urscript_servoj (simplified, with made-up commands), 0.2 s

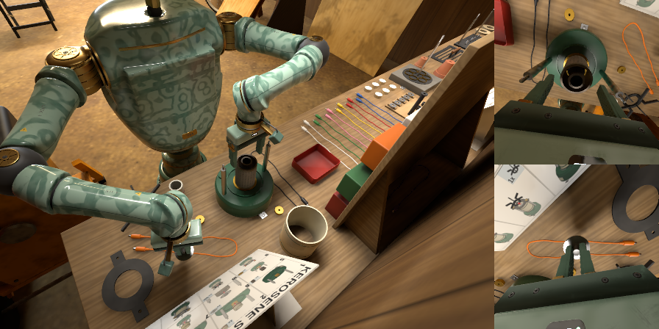R joints 93 39 -99 88 -120 95 47, 518 -221 88, -1 0 -100, -44 -90 0, 12. L joints 101 22 -90 104 -121 111 46, 424 50 199, 1 0 -100, 0 -100 0, 82. Torso joints 379. Base. Camera 782 -258 746, -47 41 -78, 60 80 6
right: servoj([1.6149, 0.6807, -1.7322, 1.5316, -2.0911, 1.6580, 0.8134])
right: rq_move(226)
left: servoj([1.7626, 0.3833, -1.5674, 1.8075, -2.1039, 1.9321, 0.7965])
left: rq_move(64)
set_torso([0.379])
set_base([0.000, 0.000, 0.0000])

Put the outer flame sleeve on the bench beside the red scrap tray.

right: servoj([1.5505, 0.7076, -1.7335, 1.4570, -2.1008, 1.5886, 0.8029])
right: rq_move(237)
left: servoj([1.7622, 0.3848, -1.5667, 1.8082, -2.1030, 1.9320, 0.7962])
